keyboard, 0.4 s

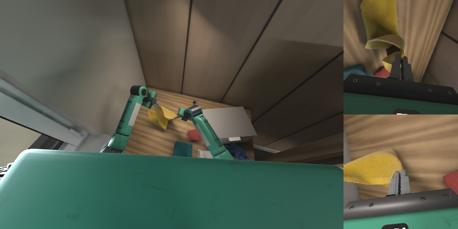R 68 739 447, -30 86 40, 89 41 -19, 2. L -108 675 504, 40 89 22, 43 -39 81, 4. Base. Head 3 58. Camera 1702, 0 85 53, 100 0 0

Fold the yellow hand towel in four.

R> a4 r43 s2 i7 q12 l7 x2 L> a10 r33 s8 i1 q2 l2
